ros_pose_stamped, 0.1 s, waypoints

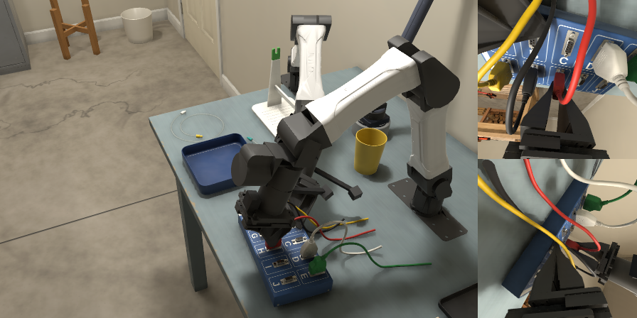R 371 259 44, 69 58 -43, -1 61 80, 0. L 452 286 61, 36 -2 -93, 9 100 1, 14. Camera 737 820 767, -29 -72 -63, -92 40 -2
right_pose: {position: {x: 0.3710, y: 0.2590, z: 0.0441}, orientation: {x: 0.160, y: 0.830, z: 0.414, w: 0.337}}
right_gripper: {position: 0.0000}
left_pose: {position: {x: 0.4523, y: 0.2865, z: 0.0613}, orientation: {x: 0.044, y: 0.982, z: -0.003, w: 0.181}}
left_gripper: {position: 0.0140}

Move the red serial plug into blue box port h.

right_pose: {position: {x: 0.3705, y: 0.2583, z: 0.0444}, orientation: {x: 0.157, y: 0.831, z: 0.414, w: 0.337}}
left_pose: {position: {x: 0.4520, y: 0.2865, z: 0.0613}, orientation: {x: 0.050, y: 0.982, z: -0.004, w: 0.183}}
left_gripper: {position: 0.0298}
